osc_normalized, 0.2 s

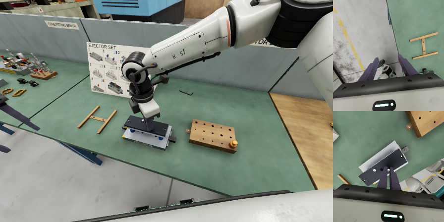R 416 32 101, 0 0 -100, -91 -41 0, 8. L 376 441 171, 0 0 -100, 87 -50 0, 72. Base. Head -7 49. Camera 148 -10 496, 65 -8 -75, -12 -99 0

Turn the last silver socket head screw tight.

[0.000, 0.000, 0.000, 0.006, 0.002, -0.367, 0.63, 0.000, 0.000, 0.000, 0.000, 0.000, 0.000, -0.12, 0.000, 0.000, 0.000, 0.000, 0.000]
